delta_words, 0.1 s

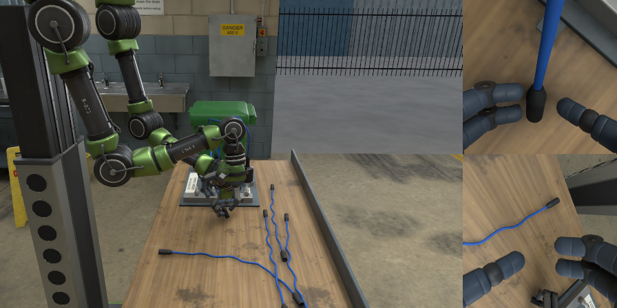R -50 526 951, -50 87 5, -80 -48 35, 26, tips 0 -22 130, 12 21 130, -12 21 131. L -15 731 1222, -14 97 21, 83 0 56, 29, tips 0 24 129, 12 -23 130, -12 -23 131. Base. Camera 750, 0 36 93, 100 -1 0

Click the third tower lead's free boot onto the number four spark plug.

R right 0 close 1t500501499i500500500m500500500 L right 0 close 5t500496500i500504500m500504500 B500500500
